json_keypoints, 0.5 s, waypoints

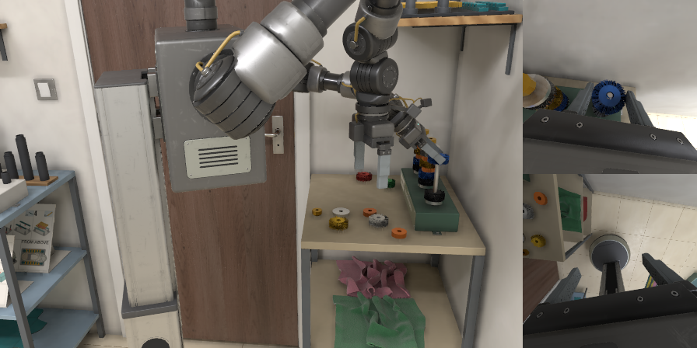R 376 -89 298, 0 0 -100, 0 -100 0, 110. L 711 191 212, 67 -32 -67, -43 -90 0, 57. Base. Camera -36 -998 670, 18 92 -35, 98 -20 -4
{"right": {"points": [376.5, -88.5, 418.3, 376.5, -23.6, 298.2, 376.4, -153.6, 298.3]}, "left": {"points": [630.9, 229.5, 292.5, 694.9, 156.6, 212.1, 728.1, 225.9, 212.4]}, "base": [0.0, 0.0, 0.000]}

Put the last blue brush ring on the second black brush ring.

{"right": {"points": [376.7, -88.5, 418.4, 376.7, -23.5, 298.4, 376.6, -153.5, 298.4]}, "left": {"points": [631.0, 229.6, 207.6, 697.1, 161.0, 127.3, 726.2, 221.7, 127.5]}, "base": [0.1, 0.0, 0.000]}
